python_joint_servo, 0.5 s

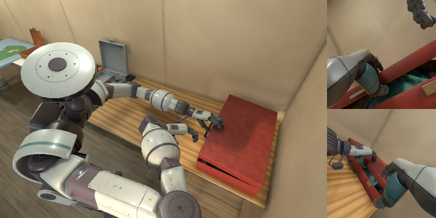R joints 120 31 -103 136 29 -97 106, 602 25 201, 33 0 -94, 94 2 33, 80, tips 21 8 153, 30 109 155, 5 108 155. L joints 63 50 -47 108 19 -13 40, 810 126 148, 61 -43 -67, -55 38 -75, 56, tips 22 -20 153, 30 -96 155, 6 -96 155. Torso joints 437. Base. Camera 473 -585 1006, 3 74 -67, 100 -7 -4
right.servo_j([2.086, 0.541, -1.791, 2.374, 0.501, -1.688, 1.844])
right.gripper.move(0.080)
right.move_thumb(0.021, 0.008, 0.153)
right.move_index(0.030, 0.109, 0.155)
right.move_middle(0.005, 0.108, 0.155)
left.servo_j([1.096, 0.878, -0.828, 1.880, 0.331, -0.230, 0.702])
left.gripper.move(0.056)
left.move_thumb(0.022, -0.020, 0.153)
left.move_index(0.030, -0.096, 0.155)
left.move_middle(0.006, -0.096, 0.155)
torso.move(0.437)
base.move(0.000, 0.000, 0.000)

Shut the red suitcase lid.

right.servo_j([2.086, 0.541, -1.791, 2.375, 0.501, -1.690, 1.844])
right.move_middle(0.006, 0.108, 0.155)
left.servo_j([1.062, 0.883, -0.814, 1.884, 0.316, -0.218, 0.699])
left.gripper.move(0.053)
left.move_thumb(0.022, -0.022, 0.153)
